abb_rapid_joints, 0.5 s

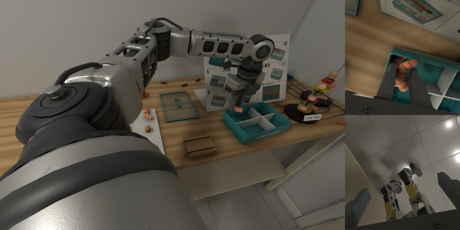R joints 150 64 -121 117 -58 101 -101, 329 -279 267, 0 0 -100, -50 -87 0, 110. L joints 97 52 -99 86 94 -86 113, 499 302 83, 0 0 -100, 98 -18 0, 21. Torso joints 396. Base. Head 59 43. Camera 83 71 415, 38 63 -68, 86 -51 0
T_ROB_R: MoveAbsJ [149.8,63.7,-120.9,117.0,-57.8,100.7,-100.6], vmax, fine, tool0;
T_ROB_R: g_MoveTo 110.0;
T_ROB_L: MoveAbsJ [96.7,51.7,-99.4,85.6,94.4,-86.4,112.9], vmax, fine, tool0;
T_ROB_L: g_MoveTo 20.6;
Set_torso [395.9];
Set_base [0.0,0.0,0.0];
Set_head [59.3,42.6];

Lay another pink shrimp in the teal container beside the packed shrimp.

T_ROB_R: MoveAbsJ [149.8,63.7,-120.8,116.9,-57.7,100.8,-100.6], vmax, fine, tool0;
T_ROB_L: MoveAbsJ [95.5,44.1,-98.3,77.6,94.8,-86.2,111.2], vmax, fine, tool0;
T_ROB_L: g_MoveTo 19.1;
Set_head [59.2,42.6];
